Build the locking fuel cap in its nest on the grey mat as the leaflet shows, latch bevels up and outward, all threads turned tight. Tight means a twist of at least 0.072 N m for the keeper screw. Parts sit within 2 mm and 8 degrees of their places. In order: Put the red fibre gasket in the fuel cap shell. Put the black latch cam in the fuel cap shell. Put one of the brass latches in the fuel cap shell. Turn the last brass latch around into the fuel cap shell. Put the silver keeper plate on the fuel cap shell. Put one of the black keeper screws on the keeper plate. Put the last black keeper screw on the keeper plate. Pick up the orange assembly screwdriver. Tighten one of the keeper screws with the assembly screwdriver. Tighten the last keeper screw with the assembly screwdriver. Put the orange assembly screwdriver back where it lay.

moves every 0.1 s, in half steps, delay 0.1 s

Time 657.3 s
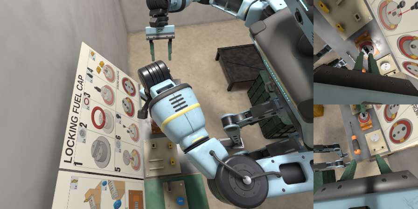C559 R500631386501582443400500498058e554606469 L496643328500600500421500562015e539600264

L527510429498422499500
L528514427499422497500
L525518437499432497500
L516528458500454500500
L508532481500478500500
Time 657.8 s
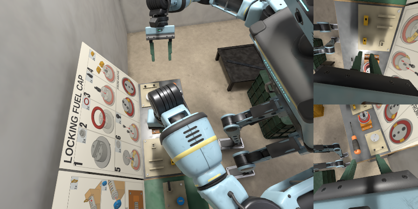C559 R500631386501582443400500498058e554606469 L504645310500600500400500500022e545603246

L503520495498492499500
hold
hold
hold
L500514500
